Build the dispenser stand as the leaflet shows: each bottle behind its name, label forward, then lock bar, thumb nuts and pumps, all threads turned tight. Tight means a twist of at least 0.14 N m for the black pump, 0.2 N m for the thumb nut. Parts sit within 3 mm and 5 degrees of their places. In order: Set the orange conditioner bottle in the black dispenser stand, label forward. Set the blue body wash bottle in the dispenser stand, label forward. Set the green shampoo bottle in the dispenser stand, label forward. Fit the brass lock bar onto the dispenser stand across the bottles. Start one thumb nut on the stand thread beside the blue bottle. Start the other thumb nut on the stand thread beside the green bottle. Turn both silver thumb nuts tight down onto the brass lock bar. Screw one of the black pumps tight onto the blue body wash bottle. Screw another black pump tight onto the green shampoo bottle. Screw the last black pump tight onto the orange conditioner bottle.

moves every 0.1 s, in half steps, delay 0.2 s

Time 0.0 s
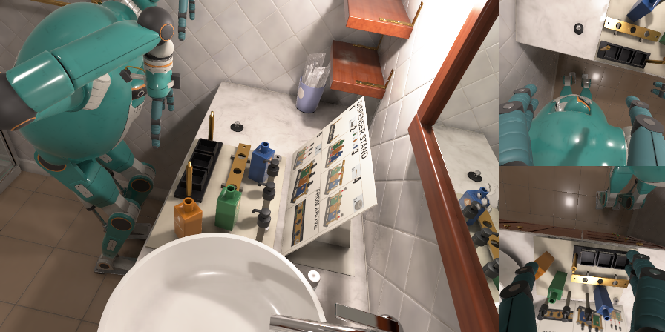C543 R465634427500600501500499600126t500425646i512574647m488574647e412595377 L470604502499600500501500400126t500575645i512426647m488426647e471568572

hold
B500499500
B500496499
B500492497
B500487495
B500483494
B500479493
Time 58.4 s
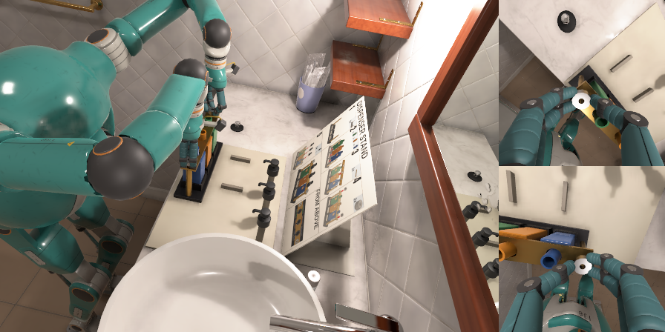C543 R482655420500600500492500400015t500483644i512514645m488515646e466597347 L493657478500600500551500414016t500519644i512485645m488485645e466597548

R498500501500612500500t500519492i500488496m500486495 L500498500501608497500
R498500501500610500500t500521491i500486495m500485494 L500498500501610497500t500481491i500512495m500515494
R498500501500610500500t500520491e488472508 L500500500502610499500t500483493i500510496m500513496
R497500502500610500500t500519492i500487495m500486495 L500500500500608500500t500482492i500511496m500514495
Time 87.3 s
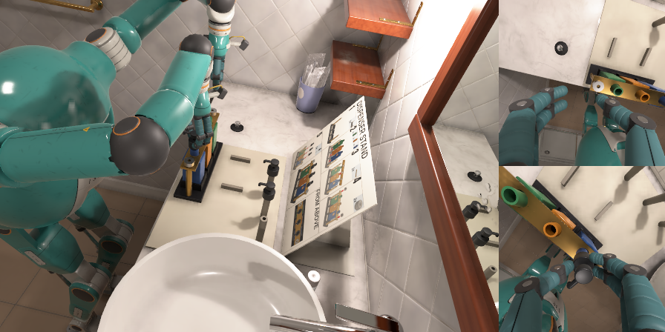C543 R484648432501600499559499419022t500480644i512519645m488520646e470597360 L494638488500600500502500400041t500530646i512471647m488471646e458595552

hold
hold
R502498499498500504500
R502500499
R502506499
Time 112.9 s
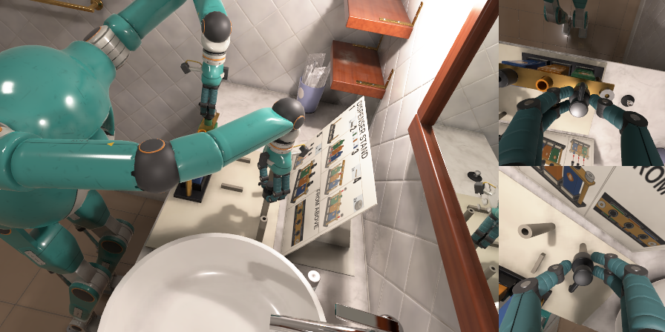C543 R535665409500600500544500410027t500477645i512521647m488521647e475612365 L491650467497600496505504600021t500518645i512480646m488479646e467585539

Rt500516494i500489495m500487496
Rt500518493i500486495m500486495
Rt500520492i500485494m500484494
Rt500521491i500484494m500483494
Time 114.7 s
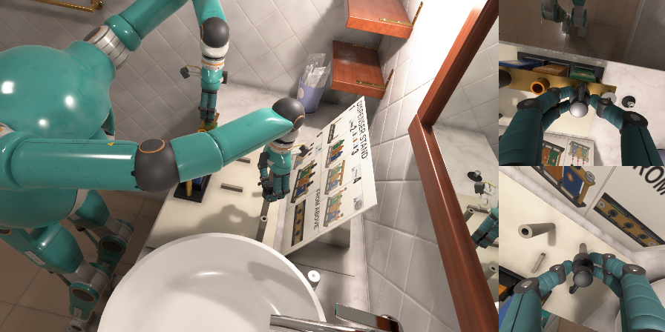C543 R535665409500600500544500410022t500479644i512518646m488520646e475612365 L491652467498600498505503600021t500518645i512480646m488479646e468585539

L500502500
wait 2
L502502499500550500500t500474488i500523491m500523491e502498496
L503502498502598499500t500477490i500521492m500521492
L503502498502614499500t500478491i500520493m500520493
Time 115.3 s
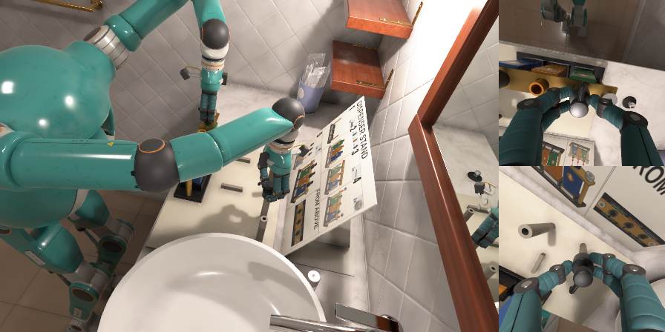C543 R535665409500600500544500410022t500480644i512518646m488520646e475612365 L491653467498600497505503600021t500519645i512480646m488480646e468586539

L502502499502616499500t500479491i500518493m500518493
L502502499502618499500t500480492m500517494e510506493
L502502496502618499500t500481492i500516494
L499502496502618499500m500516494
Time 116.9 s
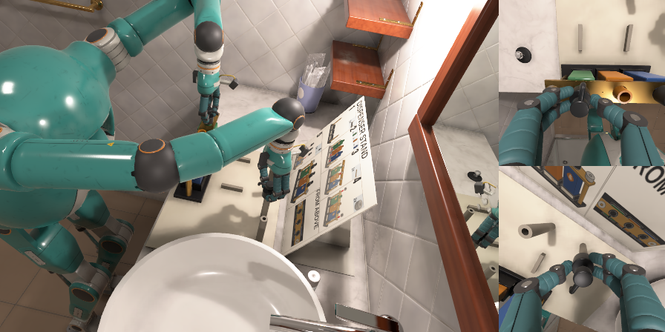C543 R535665409500600500544500410022t500480644i512518646m488520646e475612365 L491653466503600502468503405022t500519645i512480646m488480646e474593538

L498504504502616499500
L498504504500618500500
L501502504500618500500e497510509
L501502504500616500500
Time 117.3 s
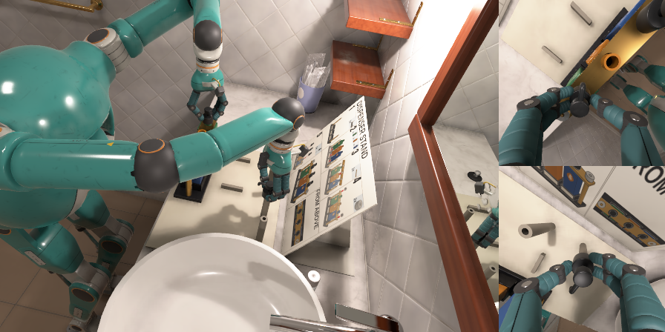C543 R535665409500600500544500410022t500479644i512518646m488519646e475612365 L490654466503600499407503463022t500519645i512480646m488480646e473596540

L501504504502610499500t500487495i500511496m500511496
L501504502502572499500t500495499i500504499m500504499
L501500502t500501500i500499500m500499500
L500488500504482502500t500502500i500498500m500498500e502488492
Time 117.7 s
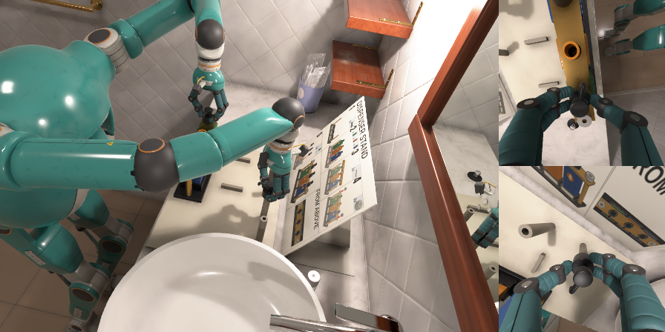C543 R535665409500600500544500410022t500479644i512518646m488519646e475611365 L490654467501600497411503546022t500520645i512480646m488479646e473599542

L500474500507448503500t500503500i500497500m500497500e503478483
L501456497504420502500t500503500i500497500m500497500e498474489
L501450497501404502500t500504500m500498500e494474492
R500500500 L499468498500396500500i500498500e494478495
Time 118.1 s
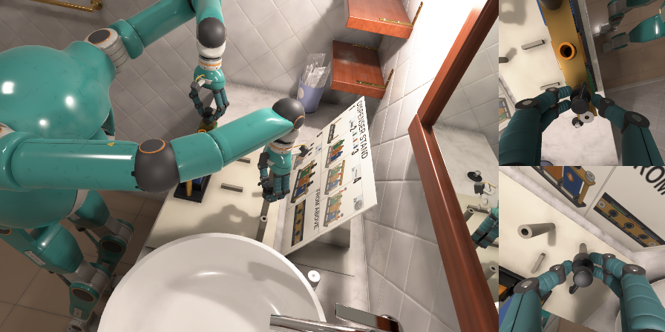C543 R535665409500600500544500410022t500479644i512518646m488519646e475612365 L490651467500600500409500541027t500522645i512478646m488477646e474597540

L499490498498388501500t500502500e493484497
L501500497498386501500e495488496
L501500497498386501500
L501500497500386500500
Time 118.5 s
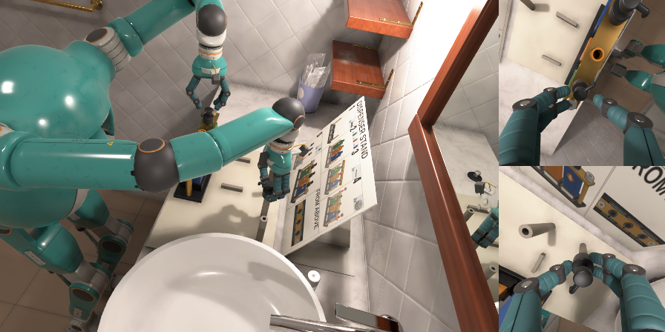C543 R535665409500600500544500410022t500479644i512518646m488519646e475611365 L490644466500600500406500465033t500526646i512475647m488475646e472592539

L502500499500386500500e495486496
L502500499498384501500
L502500499498386501500
L503500501498386501500e493488497
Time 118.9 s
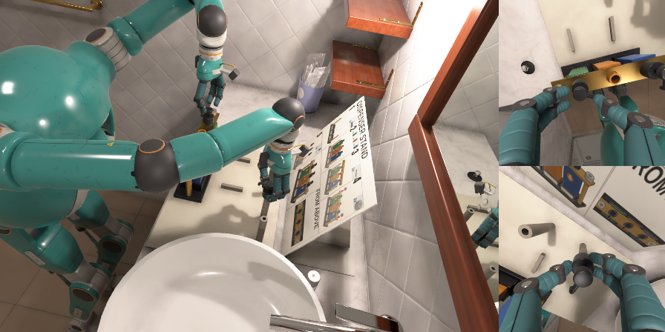C543 R535665409500600500544500410022t500479644i512518646m488519646e475612365 L490644466500600500465500406034t500526646i512475647m488475646e472590538

L503504501500388500500
L503522501500392500500
L503542501498398501500t500496500i500504500m500503500e500500500
L503546501498412501500t500495500i500505500m500504500
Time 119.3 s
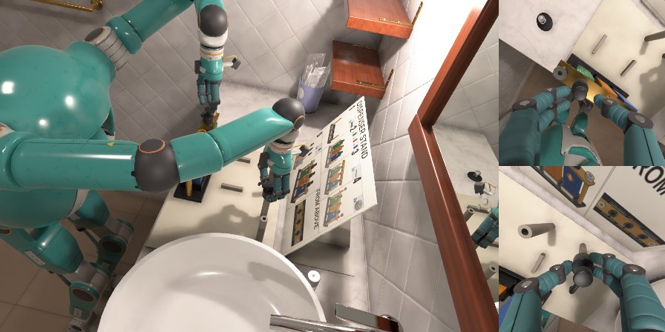C543 R535665409500600500544500410022t500479644i512518646m488519646e475612365 L491644466500600500548500412034t500526646i512475647m488475646e470588538

L501540502500432500500t500495500i500505500
Ri500485495m500481492 L498526501500460500500t500495500i500505500m500504500
Lt500499500i500501500m500500501
Lt500489496i500508497m500507498
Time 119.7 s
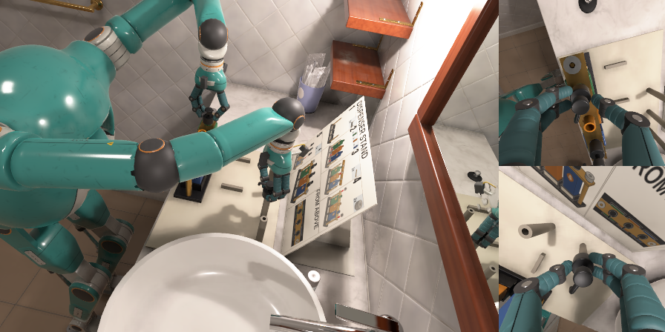C543 R535665409500600500544500410022t500479644i512518646m488519646e475611365 L491653466500600500592500460027t500522646i512479647m488478646e471589538

Lt500479491i500516494m500515495
L500502500500508500500t500477489i500518493m500517493
L500500500500544500500t500480491i500517494m500516494
L499500498500584500500e502504499
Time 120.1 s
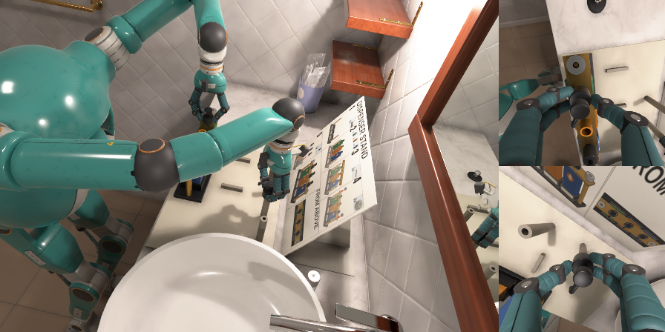C543 R535665409500600500544500410022t500479644i512518646m488519646e475612365 L491654466500600500594500465023t500520645i512480646m488479646e471589538

L499500498500602500500t500480492i500518494
L499500498502606499500
L499500498501606497500e504508502
L497500499500606500500
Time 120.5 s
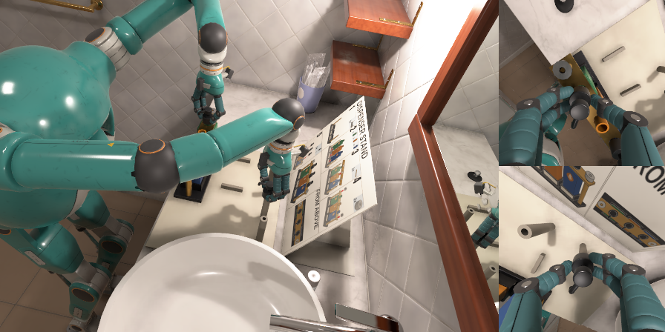C543 R535665409500600500544500410022t500479644i512518646m488519646e475612365 L491655466499600500564500423022t500519645i512480646m488480646e472590538

L497500499500606500500
L498500501500608500500i500516494m500515495e502508503
L498500501499608498500
L498500501499606498500t500481492i500516495m500514496
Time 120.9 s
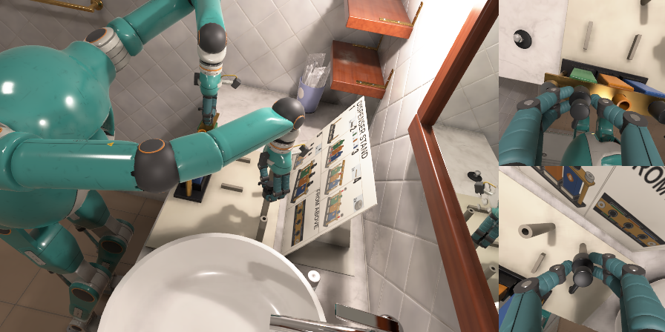C543 R535665409500600500544500410022t500479644i512518646m488519646e475612365 L491655466500600500490500401022t500519645i512480646m488480646e473592538

L497500502502606499500e502508503
L498500501502606499500
L499500503500608500500t500482492
L499500503500606500500t500482493i500515495e501508504
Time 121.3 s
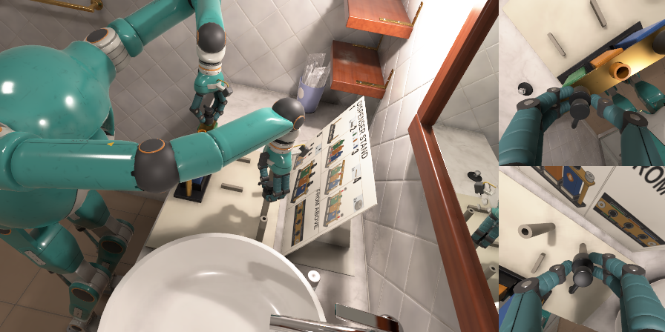C543 R535665409500600500544500410022t500479644i512518646m488519646e475612365 L490655466500600500421500438022t500519645i512480646m488480646e473594539

L499500503500606500500
L501500502502606499500
L501500502502606499500t500483493i500514495m500513496e503508501
L501500502500600500500t500487495i500511497m500509497
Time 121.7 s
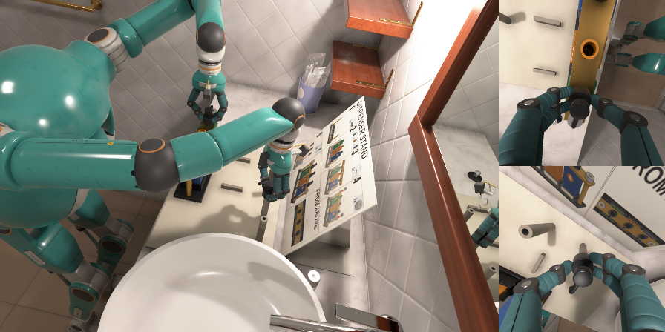C543 R535665409500600500544500410022t500479644i512518646m488519646e475611365 L490655467500600500401500514022t500519645i512480646m488480646e474596540

L501500502500566500500t500496499i500504499m500503499
L501498502500528500500t500501500i500499500m500499500
L500484500500498500500t500502500i500498500m500498500
L500468500500476500500t500503500i500497500m500497500
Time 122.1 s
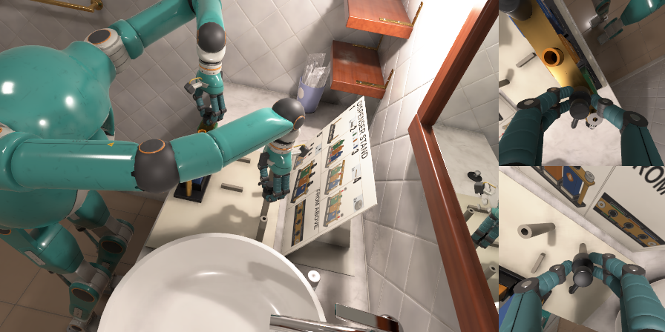C543 R535665409500600500544500410022t500479644i512518646m488519646e475612365 L490655467500600500431500572023t500520645i512480647m488480646e474598540

L499452498500462500500t500503500i500497500m500496500
L499450498501452502500t500504500m500498500e492474496
L499468498501426502500m500498500e492476496
L499490498500402500500e493484497
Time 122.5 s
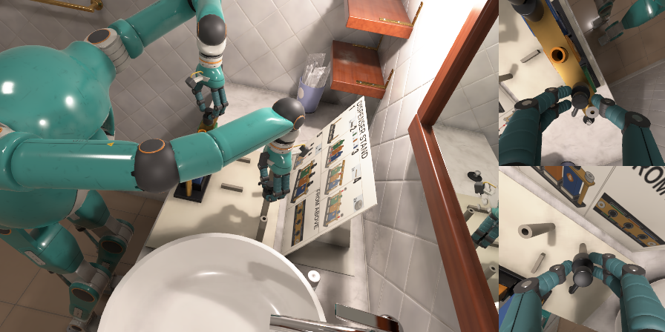C543 R535665409500600500544500410022t500479644i512518646m488519646e475612365 L491649467500600500422500563029t500523646i512477647m488477646e474596540

L499500498498392501500e494490499
L499500498498390501500
L499500498500390500500
L501500497500390500500e495486496
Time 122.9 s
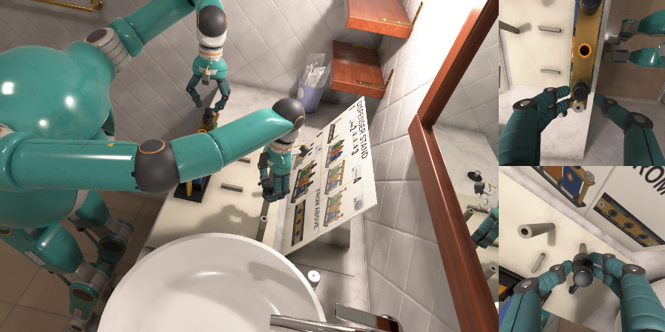C543 R535665409500600500544500410022t500479644i512518646m488519646e475612365 L490645467500600500400500501034t500526646i512475647m488475646e472592539

L501500497498388501500
L501500497498388501500
L502500499498390501500e495488496
L502500499500390500500
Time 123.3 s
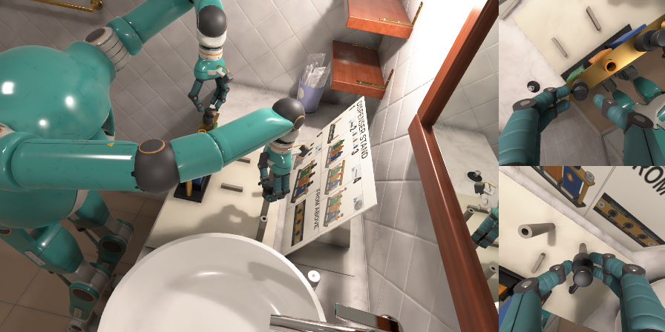C543 R535665409500600500544500410022t500479644i512518646m488519646e475612365 L490644466500600500432500426034t500526646i512475647m488475646e471590538

L502500499500390500500
L503502501498388501500e493488497
L503500501498388501500
L503498501500388500500
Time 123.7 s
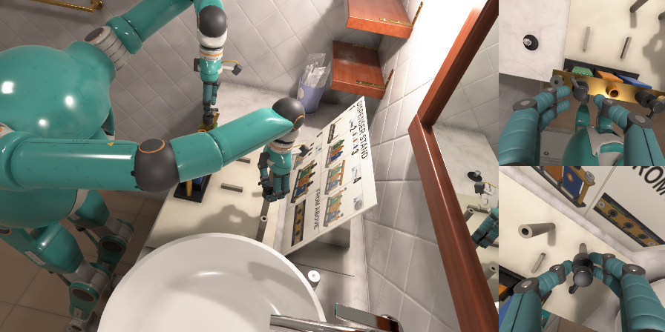C543 R535665409500600500544500410022t500479644i512518646m488519646e475612365 L491645466500600500508500400034t500526646i512475647m488475646e470588538

L503500501500388500500e493488497
L503500501498390501500
L501500502498390501500
L499500503498390501500e491486497
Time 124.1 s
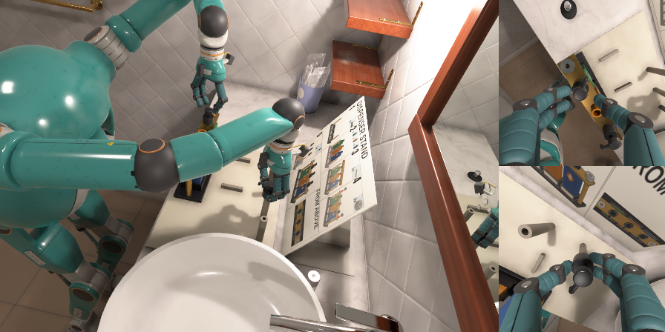C543 R535665409500600500544500410022t500479644i512518646m488519646e475612365 L491645466500600500580500440034t500526646i512475647m488475646e469585537

L499500503500388500500
L499500503500388500500
L499500503498390501500
L499500503498390501500
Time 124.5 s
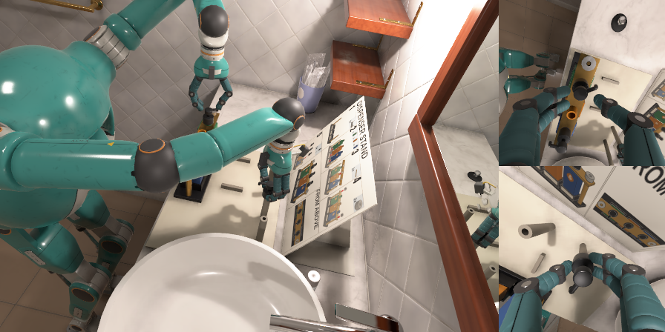C543 R535665409500600500544500410022t500479644i512518646m488519646e475612365 L491644466500600500598500519034t500526646i512475647m488475646e467582537

L499500503498390501500
L498504501498394501500
L498522501500422500500
L500542500501454502500t500496500i500505500m500504500
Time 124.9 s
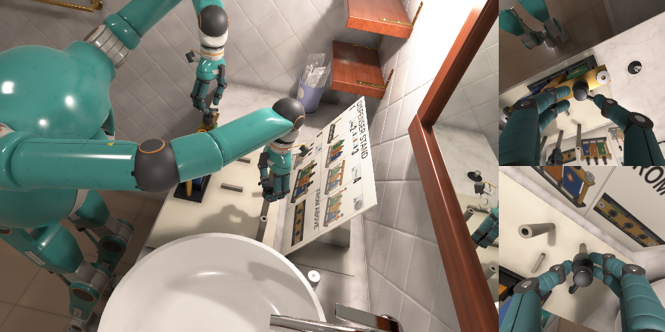C543 R535665409500600500544500410022t500479644i512518646m488519646e475612365 L491645467500600500552500585034t500526646i512475647m488475646e466581537

L500546500500470500500t500495500i500506500
L500540500500480500500t500495500m500505500
L500524500498490501500t500495500i500506500m500505500
L500510500500496500500t500500499i500501500m500501500
